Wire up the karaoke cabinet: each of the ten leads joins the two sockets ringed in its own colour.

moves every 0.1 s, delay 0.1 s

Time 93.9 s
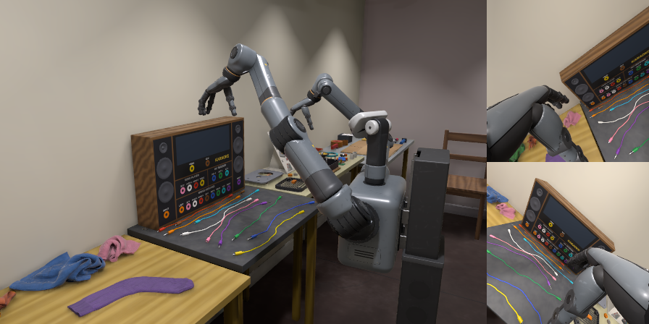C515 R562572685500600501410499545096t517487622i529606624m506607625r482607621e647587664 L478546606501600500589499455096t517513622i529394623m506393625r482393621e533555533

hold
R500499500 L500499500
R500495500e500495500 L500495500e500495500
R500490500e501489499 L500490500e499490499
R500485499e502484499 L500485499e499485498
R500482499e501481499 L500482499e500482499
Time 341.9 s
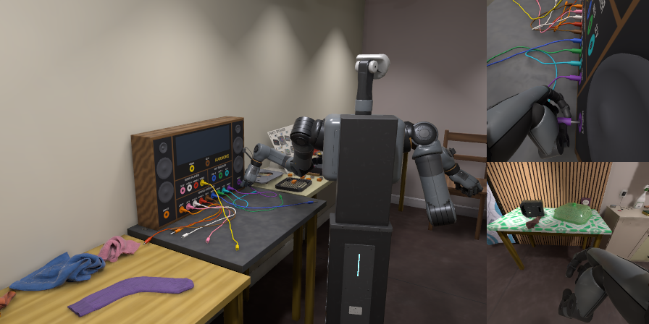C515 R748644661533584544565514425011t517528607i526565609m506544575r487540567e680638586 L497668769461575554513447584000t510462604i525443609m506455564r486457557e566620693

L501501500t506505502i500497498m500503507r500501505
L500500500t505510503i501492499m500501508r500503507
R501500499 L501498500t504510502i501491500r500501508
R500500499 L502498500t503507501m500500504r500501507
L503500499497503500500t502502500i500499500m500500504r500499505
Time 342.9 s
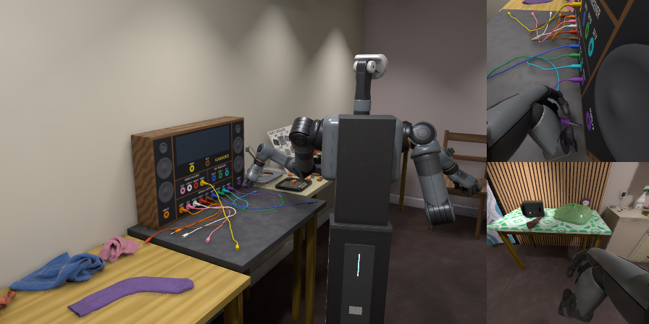C515 R747644662533584543565513425011t517528607i526565609m506544575r487540567e680638586 L500667767464579550522455586010t518472607i526435609m506456575r487459569e570622691

L503500497
L502500499499501501500
R500500501 L500500499
hold
hold
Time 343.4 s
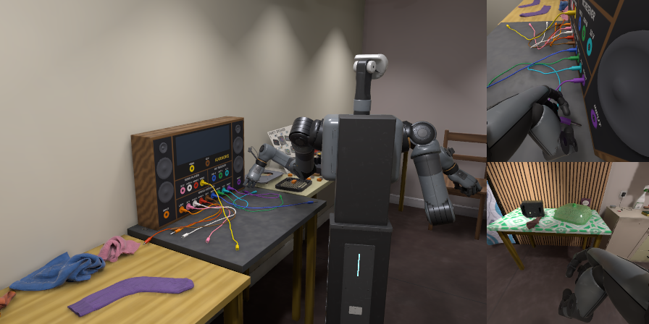C515 R747644662533584543565513425011t517528607i526565609m506544575r487540567e680638586 L503668765466582546529462588010t518472607i526435609m506456575r487459567e570623690

hold
hold
hold
hold
hold
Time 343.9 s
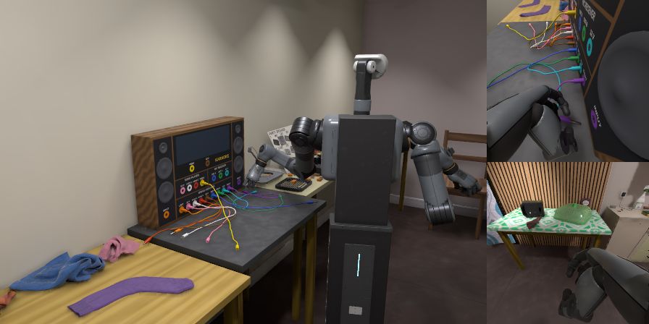C515 R747644662533584543565513425011t517528607i526565609m506544575r487540567e680638586 L502668765466582546529462588010t518472607i526435609m506456575r487459567e570623690

hold
hold
hold
L502502497496504501500
L505506493493508502500
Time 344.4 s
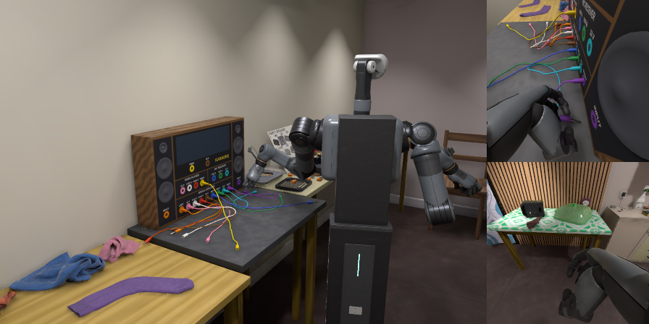C515 R747644662533584543565513425011t517528607i526565609m506544575r487540567e680638586 L502668765466582546529462588010t518472607i526435609m506456575r487459567e570623690

R500500499 L507509490492510502500e501511488
L508508489491512503500e497514484
L508509489491512504500m500500499e495515482
L507509489491512505500e495514482
L506509491492510504500e494512484
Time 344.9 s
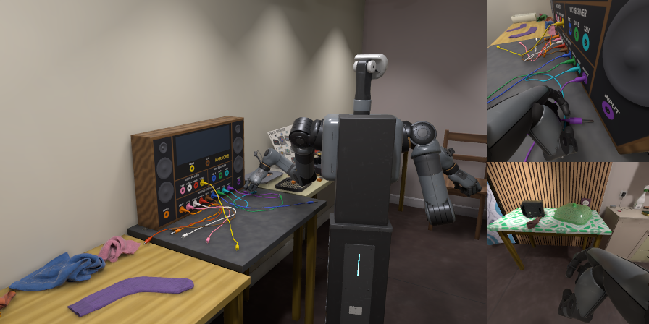C515 R747644662533584543565513425011t517528607i526565609m506544575r487540567e680638586 L506672759470587539549480584010t518472607i526435609m506456575r487459567e570629683

L505507493495508503500e493510487
L503504495497505502500e495506491
hold
hold
L500500501500500500500
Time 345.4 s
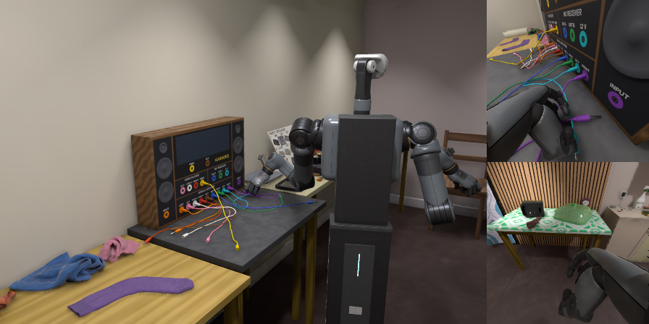C515 R747644662533584543565513425011t517528607i526565609m506544575r487540567e680638586 L508675756471589535559488580010t518472607i526435609m506456575r487459567e567633677

hold
L500499500
L499499500
L495501502
L490503505500499500500
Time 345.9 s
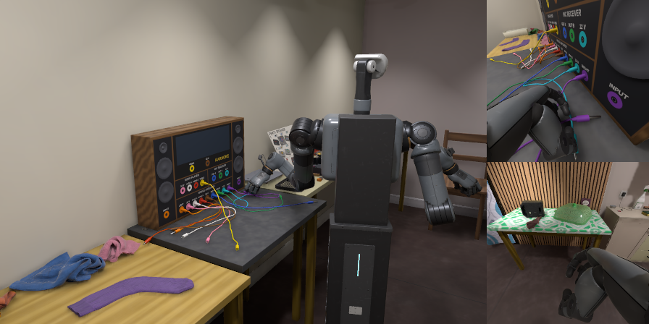C515 R747644662533584543565513425011t517528607i526565609m506544575r487540567e680638586 L508675757471589535559488580010t518472607i526435609m506456575r487459567e567633677

L489506506
L490509506500498500500
L493510504
L498510501500499500500
L500507499
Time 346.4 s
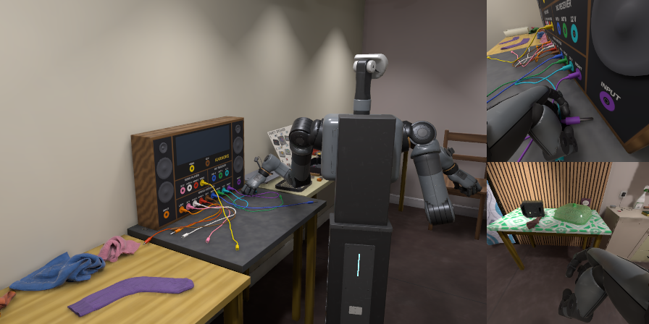C515 R747644662533584543565513425011t517528607i526565609m506544575r487540567e680638586 L503679759470589534557488582010t518472607i526435609m506456575r487459567e563631681

hold
L501503500
Lt500498500i500503500
Lt500495500i500505500
L501503500
Li500505500
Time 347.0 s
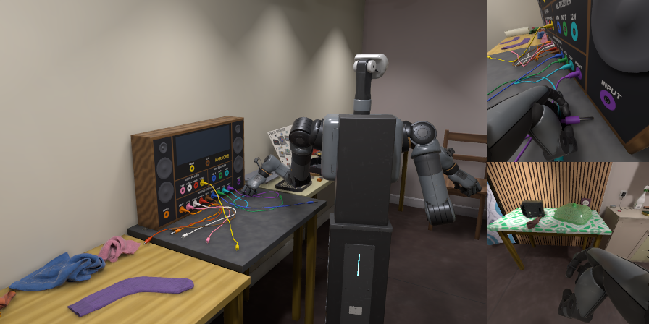C515 R747644662533584543565513425011t517528607i526565609m506544575r487540567e680638586 L503679759469589534556489582007t518470607i525438609m506456575r487460567e563630682

Li500505500
Lt500499500i500505500
Lt500500499i500502499r500500499
Lt500496498i500504497m500500498r500500498
Lt501493497i500506496m500500497r500500497
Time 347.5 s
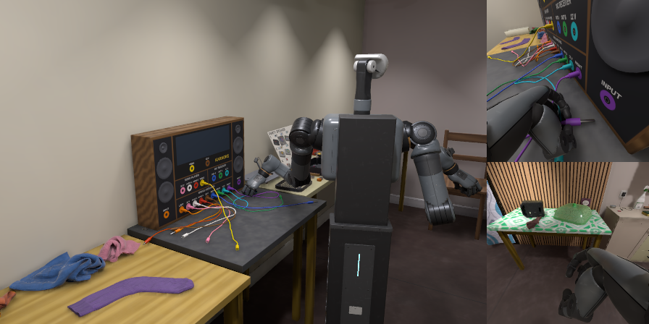C515 R747644662533584543565513425011t517528607i526565609m506544575r487540567e680638586 L503679759469589534556489582002t517468608i525443609m506456575r487460567e563630682

Lm500500497r500500497
Lm500500497r500500497
Lm500500497r500500497
Lm500500497r500500497
Lm500500497r500500497
hold
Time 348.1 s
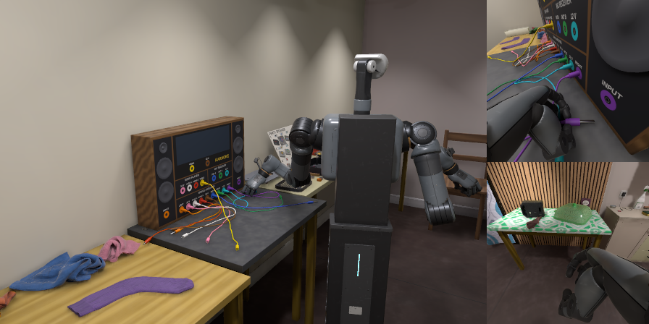C515 R747644662533584543565513425011t517528607i526565609m506544575r487540567e680638586 L503680759470589534556488582001t517467607i525444608m506456569r487459562e563631681

Lm500500497r500500497
L501501501t501493498i499507497m500500497
L503496500t502490496i499510495r500499497
L504490499t502489495i499511494m500499498
L505485498502496498500t502488495r500499498
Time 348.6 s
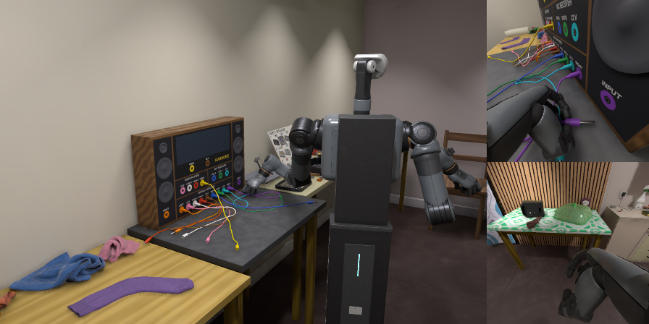C515 R747644662533584543565513425011t517528607i526565609m506544575r487540567e680638586 L504678759470589534557488582000t516467607i525444608m506456565r487458558e563631681

L505482498504492496500i499511494
L505482498506489495500
L505483499507487495500
L505483499507485495500
L505483499508485495500
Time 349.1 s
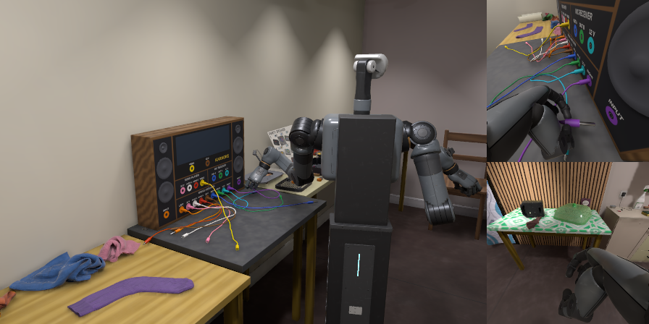C515 R747644662533584543565513425011t517528607i526565609m506544575r487540567e680638586 L507669758470588537539476589000t515466607i525445609m506455564r486458557e567629683

L505485501508486496500
R500500500 L504488503508486496500
L500499505506488497500
L495510507505492498500
L492512508503496499500
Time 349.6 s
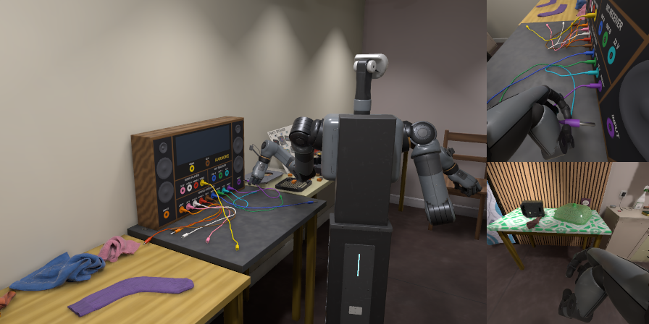C515 R747644662533584543565513425011t517528607i526565609m506544575r487540567e680638586 L508665760465584541514461591000t515466607i525445609m506455564r486458557e569625687

L491507507
L493503505
L496501503
hold
L500500501
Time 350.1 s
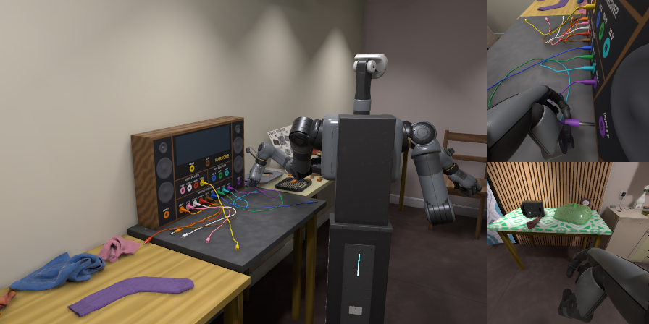C515 R747644662533584543565513425011t517528607i526565609m506544575r487540567e680638586 L504668763465584542512460591000t515466607i525445609m506455564r486458557e566623690

hold
hold
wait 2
L497500502500500499500
L494500504
L494500504499500499500
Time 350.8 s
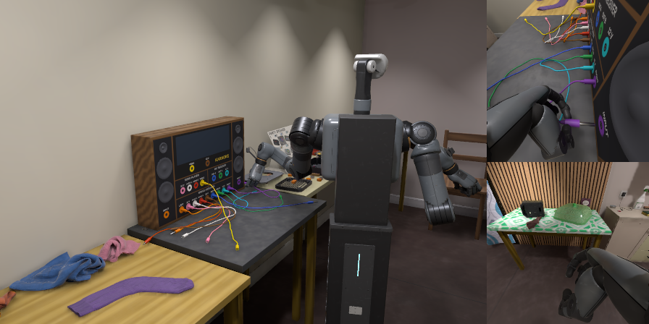C515 R747644662533584543565513425011t517528607i526565609m506544575r487540567e680638586 L504668764466584542512460591000t515466607i525445609m506455564r486458557e565623691

L495500503
L495500502
L496500501
L497500501
L498500501
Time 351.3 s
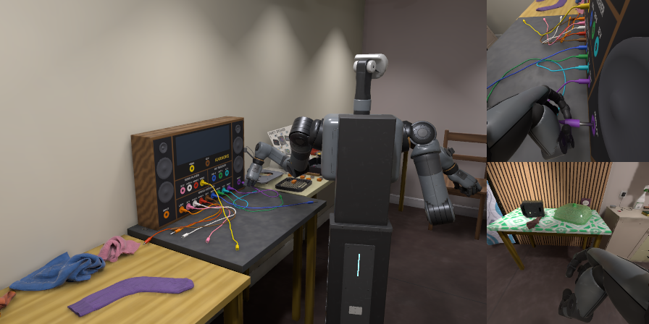C515 R747644662533584543565513425011t517528607i526565609m506544575r487540567e680638586 L501668765466585541511460591000t515466607i525445609m506455564r486458557e563621693

L498499501
L498499501
L499500501
hold
hold
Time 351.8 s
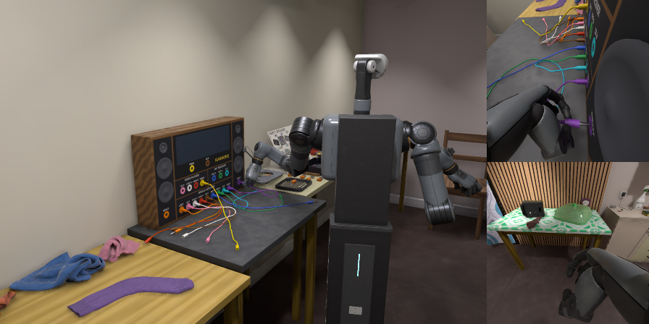C515 R747644662533584543565513425011t517528607i526565609m506544575r487540567e680638586 L500668766466585541511460591000t515466607i525445609m506455564r486458557e562620693

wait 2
L499500501501499501500
L497500502502498503500
L497500502502499503500
L496500502502500503500
hold
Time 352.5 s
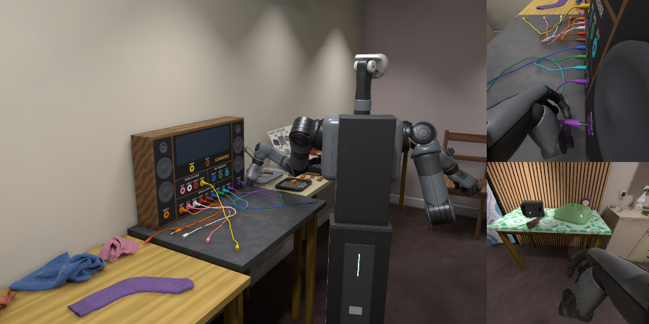C515 R747644662533584543565513425011t517528607i526565609m506544575r487540567e680638586 L500668766463583542511459590000t514466607i525445609m506455564r486458557e562621693

L497500502501499501500
hold
hold
hold
hold
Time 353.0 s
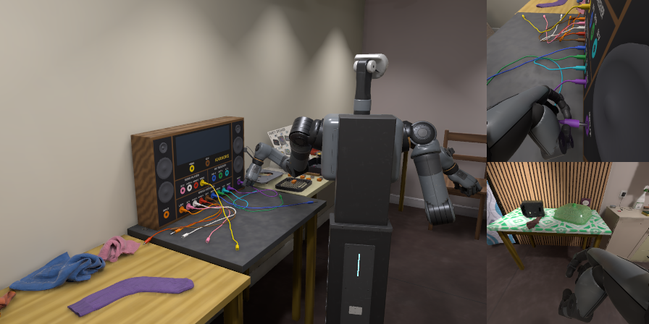C515 R747644662533584543565513425011t517528607i526565609m506544575r487540567e680638586 L499668767461581543511458590000t514466607i525445609m506455564r486458557e562621693

L499500500t504490495i499510494m500500501
L500500500t504495498i500503497m500501505r500501504
Lt503502500i500495500m500502508r500503507
L500500500500501500500t503504500i501492500m500500506r500501506
L502500498500506500500t503505501i501493501m500500506r500500506
